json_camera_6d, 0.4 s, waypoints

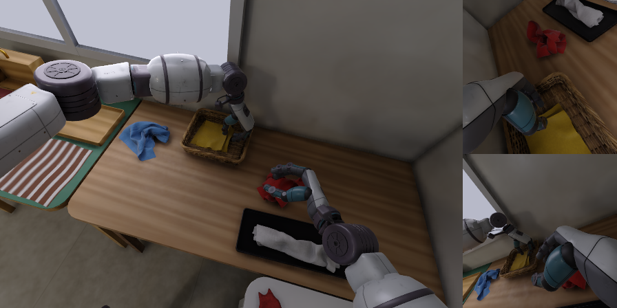R 124 77 664, -78 -7 62, 49 -69 54, 37, tips 21 29 153, 30 87 154, 6 87 154. L -2 -79 920, -44 44 79, -86 -46 -23, 25, tips 21 -35 153, 30 -80 154, 6 -80 154. Base. Camera 777, 7 -58 -81
{"right": {"position": [0.124, 0.077, 0.664], "rotation": [-0.388, -0.719, -0.577, 0.485, -0.692, 0.535], "gripper": 0.037, "thumb": [0.021, 0.029, 0.153], "index": [0.030, 0.087, 0.154], "middle": [0.006, 0.087, 0.154]}, "left": {"position": [-0.002, -0.079, 0.920], "rotation": [-0.262, 0.774, -0.576, -0.859, -0.459, -0.226], "gripper": 0.025, "thumb": [0.021, -0.035, 0.153], "index": [0.030, -0.080, 0.154], "middle": [0.006, -0.080, 0.154]}, "base": [0.000, 0.000, 0.000]}

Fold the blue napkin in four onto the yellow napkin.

{"right": {"position": [0.124, 0.077, 0.664], "rotation": [-0.389, -0.719, -0.576, 0.485, -0.692, 0.535], "gripper": 0.038, "thumb": [0.021, 0.029, 0.153], "index": [0.030, 0.087, 0.154], "middle": [0.006, 0.087, 0.154]}, "left": {"position": [-0.009, -0.112, 0.855], "rotation": [-0.186, 0.792, -0.581, -0.959, -0.276, -0.069], "gripper": 0.025, "thumb": [0.021, -0.035, 0.153], "index": [0.030, -0.080, 0.154], "middle": [0.006, -0.081, 0.154]}, "base": [0.000, 0.000, 0.000]}
